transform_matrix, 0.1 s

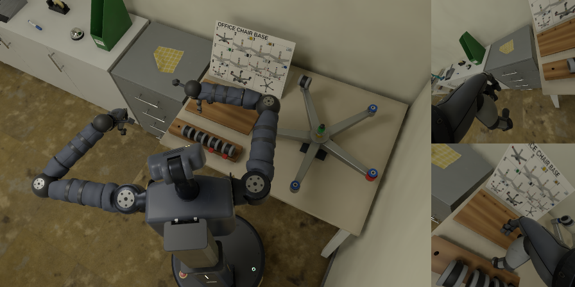R 560 -40 940, -18 11 -98, 82 -54 -21, 62, tips 15 8 124, 23 85 126, 7 85 126, -10 40 66, -22 39 60. L 461 309 992, 0 0 -100, -100 4 0, 28, tips 16 -17 107, 16 -77 107, 6 -43 74, -10 -40 66, -21 -39 60. Base. Camera -367 -190 2300, 47 7 -88, -5 -99 -11
right matrix: 0.549 0.817 -0.177 0.560 0.836 -0.537 0.111 -0.040 -0.004 -0.209 -0.978 0.940; gripper: 0.062; thumb: 0.015 0.008 0.124; index: 0.023 0.085 0.126; middle: 0.007 0.085 0.126; ring: -0.010 0.040 0.066; little: -0.022 0.039 0.060
left matrix: -0.043 -0.999 -0.005 0.461 -0.999 0.043 0.000 0.309 0.000 0.005 -1.000 0.992; gripper: 0.028; thumb: 0.016 -0.017 0.107; index: 0.016 -0.077 0.107; middle: 0.006 -0.043 0.074; ring: -0.010 -0.040 0.066; little: -0.021 -0.039 0.060
base: 0.000 0.000 0.000

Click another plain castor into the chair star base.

right matrix: 0.541 0.822 -0.179 0.529 0.841 -0.530 0.110 0.011 -0.005 -0.209 -0.978 0.922; gripper: 0.061; middle: 0.006 0.086 0.126; ring: -0.010 0.040 0.065; little: -0.021 0.039 0.060
left matrix: -0.043 -0.999 -0.004 0.460 -0.999 0.043 0.000 0.309 0.001 0.004 -1.000 0.992; thumb: 0.015 -0.016 0.107; index: 0.016 -0.077 0.108
